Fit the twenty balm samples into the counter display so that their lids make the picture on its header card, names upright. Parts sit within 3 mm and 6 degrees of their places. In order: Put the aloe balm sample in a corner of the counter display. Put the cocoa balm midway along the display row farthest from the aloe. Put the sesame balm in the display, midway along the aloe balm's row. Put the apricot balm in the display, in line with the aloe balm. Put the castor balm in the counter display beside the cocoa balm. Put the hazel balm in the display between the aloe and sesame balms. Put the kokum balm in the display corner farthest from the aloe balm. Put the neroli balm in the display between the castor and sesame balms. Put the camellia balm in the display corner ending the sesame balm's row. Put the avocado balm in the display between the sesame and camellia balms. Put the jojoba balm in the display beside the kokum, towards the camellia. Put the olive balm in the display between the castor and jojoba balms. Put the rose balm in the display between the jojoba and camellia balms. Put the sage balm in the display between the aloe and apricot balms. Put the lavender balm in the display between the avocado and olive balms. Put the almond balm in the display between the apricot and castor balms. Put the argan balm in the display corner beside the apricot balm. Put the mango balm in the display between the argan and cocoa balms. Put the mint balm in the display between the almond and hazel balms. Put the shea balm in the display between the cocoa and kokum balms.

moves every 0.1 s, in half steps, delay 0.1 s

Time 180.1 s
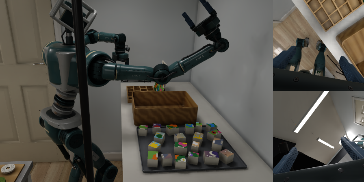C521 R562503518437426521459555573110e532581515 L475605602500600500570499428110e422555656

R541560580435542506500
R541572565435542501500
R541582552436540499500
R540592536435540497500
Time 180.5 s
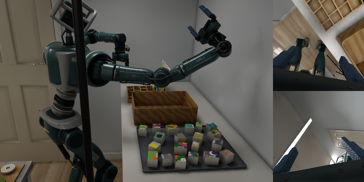C521 R572518535455450574478586545110e531581501 L475605602500600500570499428110e422555656

R540602522434538494500
R539608502435536492500
R538614486435536492460
R537614467435534492460
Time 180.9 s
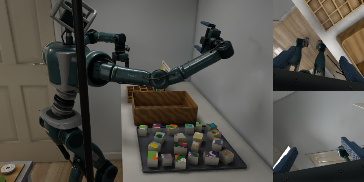C521 R580538537475488596489599510110e528581492 L475605602500600500570499428110e422555656

R530614452434530494460
R524612438438526494460
R519606429442524496460
R513600419445522495461
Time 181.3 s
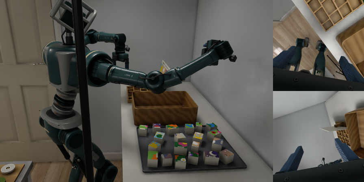C521 R586565525498538592490592462071e521579476 L475605602500600500570499428110e422555656

R507594414446518496500
R500590411449516499500
R496586409453514501500e446448442
R489582405454512502500e446430447
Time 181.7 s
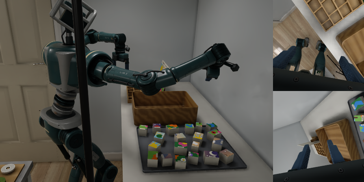C521 R587582508508566575486575435041e514576467 L475605602500600500570499428110e422555656

R482576402454510502500
R475574401456510503500
R473572402460508505500
R466568401461508507500
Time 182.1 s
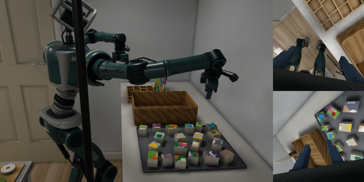C521 R583598488512586549479551416041e503562457 L475606602500600500570499428110e422554656

R462566401461506507500
R455564402462504508500
R451562405463504511500
R450558408465502512500
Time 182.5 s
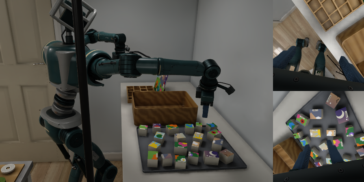C521 R574614465507598520472521406041e494553454 L475605602500600500570499428110e422554656

R448552416468502511500
R455540433475502510500
R465530454483500507500
R483516476491500505500
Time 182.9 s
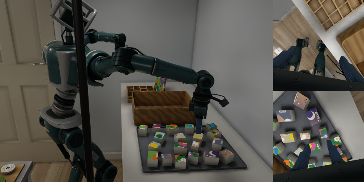C521 R565622451501600503471503404041e491550453 L475605602500600500570499428110e422554656

hold
R500500500
hold
hold
R500500500e497508496
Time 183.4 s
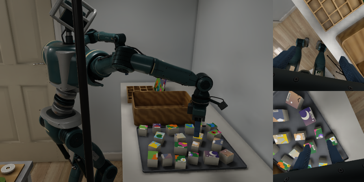C521 R563624449500600500470500404041e491549453 L475605602500600500570499428110e422554656

R499502497e495514493
R496506496e494516490
R495510493e492518489
R493512492e489526486
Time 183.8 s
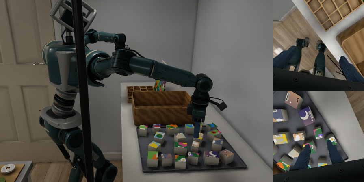C521 R563625448500600500470500404041e490551452 L475605602500600500570499428110e422554656

R495516493502500501500e492536485
R496518496e492540485
R496520498e494542486
R498520499e493542488
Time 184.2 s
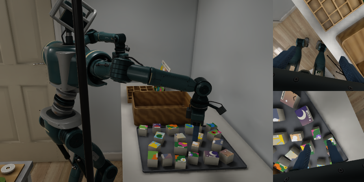C521 R562628447500600501471501404041e488558449 L475605602500600500570499428110e422554656

R501518503e500542491
R504516506e501542494
R505514507e502538496
R508512506498500499500e503530499
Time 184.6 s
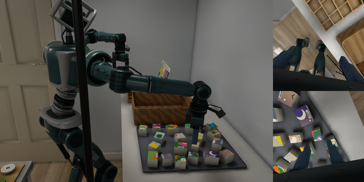C521 R562632448500600501471501404041e487567447 L475605602500600500570499428110e422554656

R508508506e506522501
R504506506e504520500
R503502504
hold
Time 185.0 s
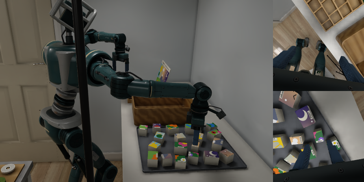C521 R563633449500600500471500404041e488573447 L475605602500600500570499428110e422554656

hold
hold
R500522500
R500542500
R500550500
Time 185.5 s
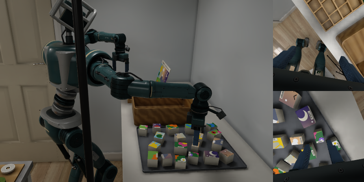C521 R564635449500600500471500404041e489573447 L475605602500600500570499428110e422554656

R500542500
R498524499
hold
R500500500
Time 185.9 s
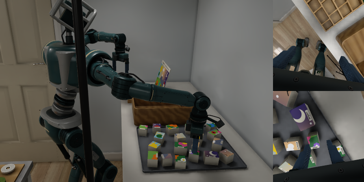C521 R563643449500600500471500404041e490574447 L475605602500600500570499428110e422554656

hold
R501500503500500500496
R506500514
R512500526500502500500
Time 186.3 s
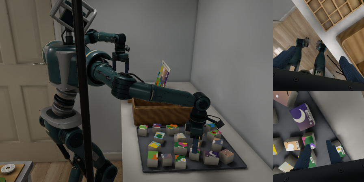C521 R564643449500600500470500404037e490574447 L475605602500600500570500428110e422554656

R515500532
R513502529500502500500
R506502519
hold
